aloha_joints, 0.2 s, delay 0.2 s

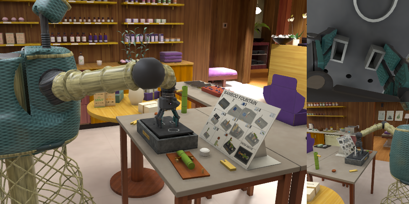R joints 116 59 59 123 96 78 -27, 607 -273 99, -1 -3 -100, -100 5 1, 81. Torso joints 632. Base. Camera -35 -1578 606, 38 89 -26, 92 -39 0
[2.031, 1.026, 1.023, 2.150, 1.683, 1.357, -0.477, 0.72, 0.632, 0.000, 0.000, 0.000]

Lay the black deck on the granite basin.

[2.020, 1.028, 1.019, 2.152, 1.673, 1.336, -0.474, 0.55, 0.632, 0.000, 0.000, 0.000]
